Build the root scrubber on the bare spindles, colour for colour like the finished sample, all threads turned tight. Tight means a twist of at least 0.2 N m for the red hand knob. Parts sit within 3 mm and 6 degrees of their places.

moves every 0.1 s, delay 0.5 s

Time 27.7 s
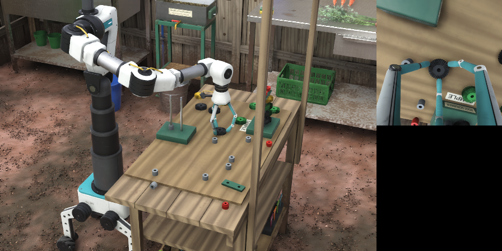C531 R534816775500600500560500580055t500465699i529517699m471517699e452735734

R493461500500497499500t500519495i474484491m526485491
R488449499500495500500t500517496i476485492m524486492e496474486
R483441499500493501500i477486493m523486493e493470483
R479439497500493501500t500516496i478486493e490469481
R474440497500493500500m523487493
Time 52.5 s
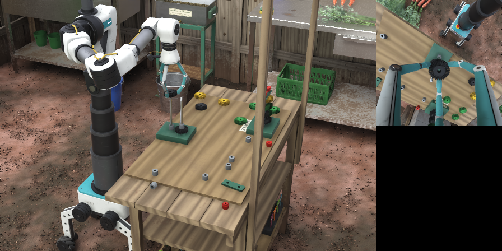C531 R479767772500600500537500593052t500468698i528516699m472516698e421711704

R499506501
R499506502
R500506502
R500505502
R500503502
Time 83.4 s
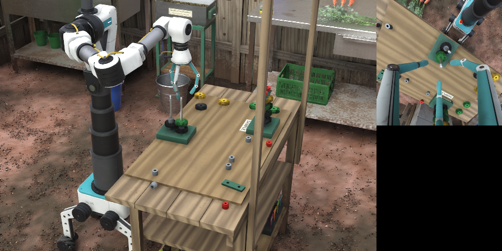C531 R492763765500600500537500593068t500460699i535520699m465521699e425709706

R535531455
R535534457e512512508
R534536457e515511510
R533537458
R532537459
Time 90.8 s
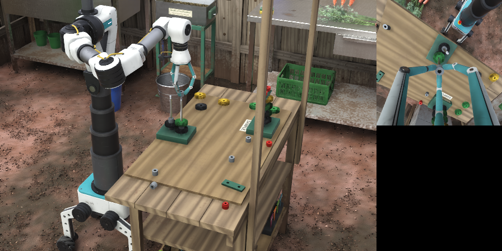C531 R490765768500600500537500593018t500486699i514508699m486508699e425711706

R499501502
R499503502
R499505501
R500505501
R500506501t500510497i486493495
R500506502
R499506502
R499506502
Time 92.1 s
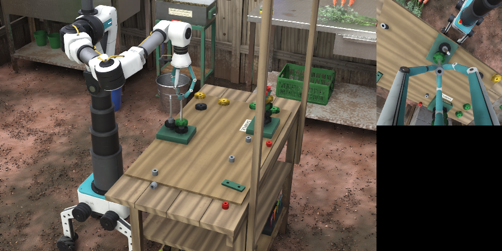C531 R490769767500600500537500593018t500486699i514509699m486508699e425713706

R499501502
hold
hold
R500509502
R500520502
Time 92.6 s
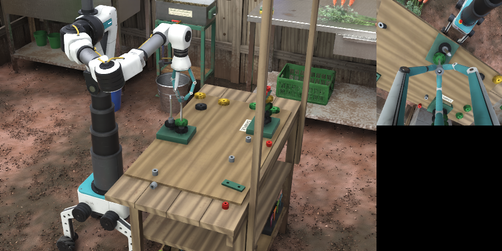C531 R490772767500600500537500593018t500486699i514509699m486508699e424715706

R500532501
R500538501i486491494m515492494
R499541501
R499540502e494519499
R499533502e496514500
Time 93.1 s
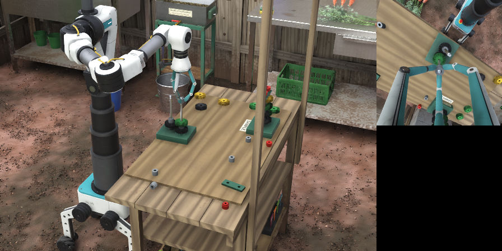C531 R490774767500600500537500593018t500486699i514509699m486508699e424715706

R499524502
R499512501t500511497i485492494m516491494
hold
R500500501
hold
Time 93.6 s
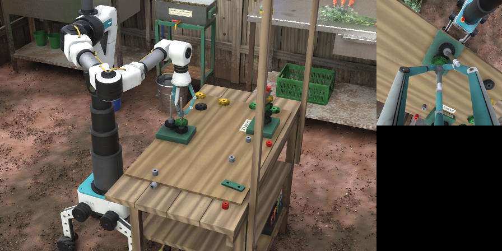C531 R490792767500600500537500593018t500485699i514508699m486508699e423724706

Rt500510497i486492495m515492495
R499499502t500507497i490494496m511494496
Rt500502499i496498499m504498499
R499498502t500499500i501500500m499500500
Rt500499500i501501500m499501500
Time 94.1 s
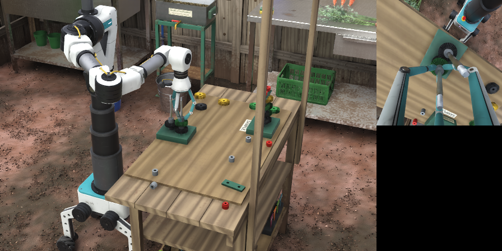C531 R490796767500600500537500593018t500485699i514508699m486508699e422727706

Rt500499500i501501500m499501500
Rt500498500i502501500m498501500
Rt500494500i505503500m495503500
Rt500488500i510506500m491505500
R500499501t500484500i513508500m487508500
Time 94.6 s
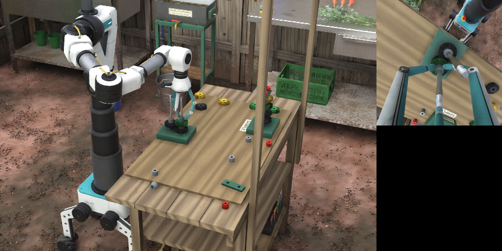C531 R490796768500600500537500593021t500484699i515509699m485509699e423727706

Rt500483500i515509500m485509500
Rt500486500i512507500m487507500
hold
hold
hold
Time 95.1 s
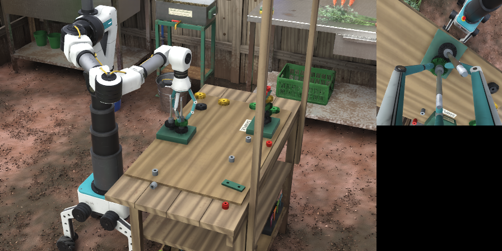C531 R490796768500600500537500593035t500476699i521512699m479512699e422727706

R499497501
R499489501
R499478501
R500461502
R500448502
R500437502
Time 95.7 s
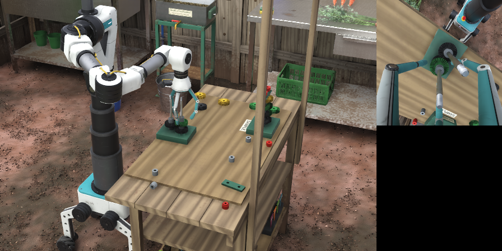C531 R490796767500600500537500593073t500457699i537522699m463521699e423727706

R499436503
R501443506e508469504
R503455513
R509475527e519470513
R514494542e529479520
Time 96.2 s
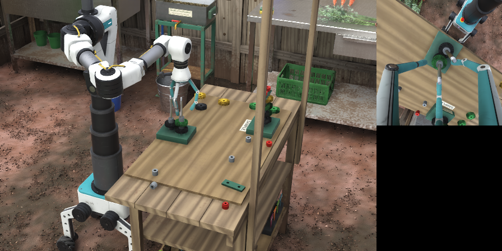C531 R490782767500600500537500593073t500457699i537522699m463521699e423721706

R518511553
R520522558
R520529558
R519532557
R518535556
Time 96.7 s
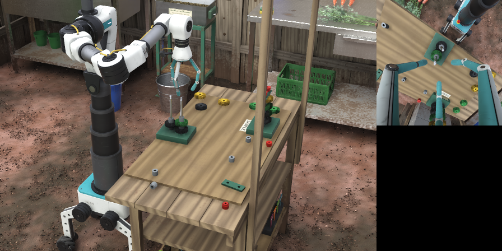C531 R492763773500600500537500593073t500457699i537522699m463521699e428708708

R517537554
R517539552e528519538
R517541551
R516543550
R515545548
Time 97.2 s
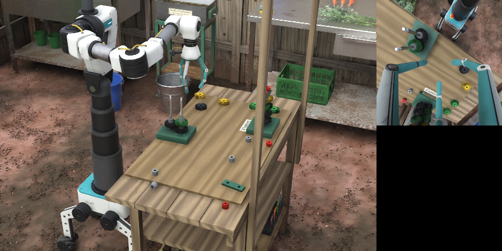C531 R502773797499600500537500593073t500457699i537522699m463521699e446709723

R514545545
R513543540e512533537
R510536532500500499500
R507527522
R504515512
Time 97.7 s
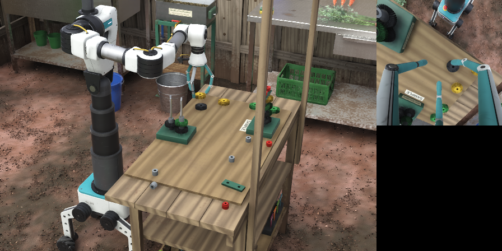C531 R510792820499600500537500593073t500457699i537522699m463521699e460718741

R501506506
hold
hold
hold
R498508501
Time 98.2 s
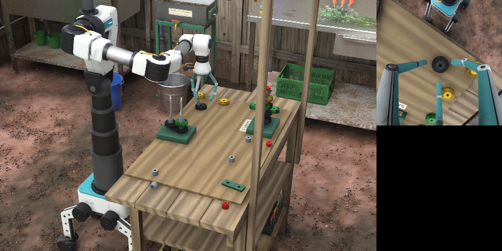C531 R515808834499600500537501593073t500457699i537522699m463521699e465730757

R496516501
R496521501
R498519501
R499512501
hold
hold
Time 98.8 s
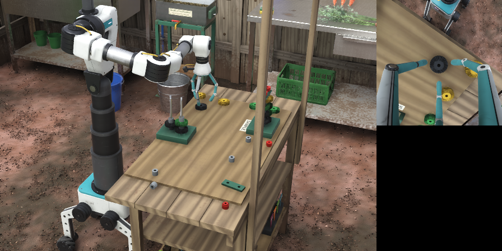C531 R515810835500600500537500593073t500457699i537522699m463521699e465732758

hold
Rt500502500i498498500m502499500
Rt500508500i493496500m507496500
Rt500501500i499499500m502499500
Rt500510499i488493498m513493498
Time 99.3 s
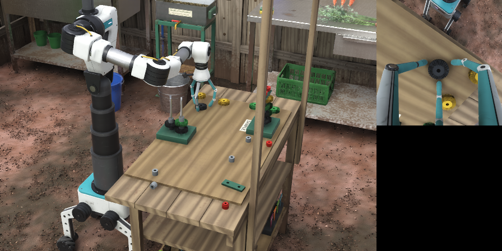C531 R514817835500600500537500593073t500457699i537522699m463521699e464736758

Rt500502500i498499500m502499500
Rt500504501i497498501m504498501
Rt500507499i492495499m508495499
Rt500520495i475485493m526485492
R499498501t500531490i461478485m539478484
R499490500t500526493i466481488m533480488
